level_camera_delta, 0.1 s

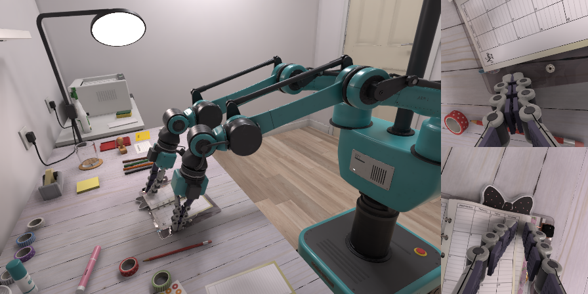R -271 469 679, -45 89 -10, -49 -15 86, 23. L -159 478 525, -37 93 -7, 85 36 37, 0. Camera 499, -3 43 90, 100 8 0

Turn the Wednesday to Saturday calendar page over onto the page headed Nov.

R498498504482500493499 L500501500500500500501
